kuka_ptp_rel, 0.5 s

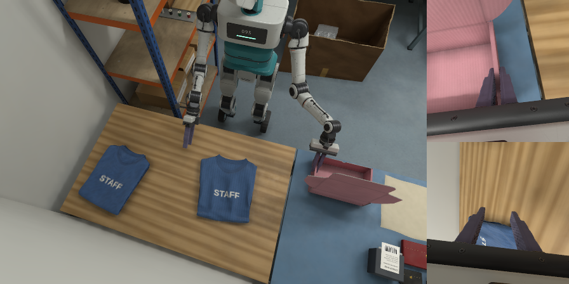R joints 31 2 -15 89 -2 -72 106, 682 -167 128, 74 0 -67, -67 0 -74, 55. L joints 34 15 34 73 13 -81 -36, 603 515 61, 57 1 -82, 2 -100 0, 9. Torso joints 389. Base. Camera 1155 213 1397, -38 -18 -91, -31 95 -6

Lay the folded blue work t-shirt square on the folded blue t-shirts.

L: PTP_REL {A1 0.14, A2 0.16, A3 -0.05, A4 -0.35, A5 0.11, A6 -0.06, A7 -0.17}
L: GRIP(24.1)
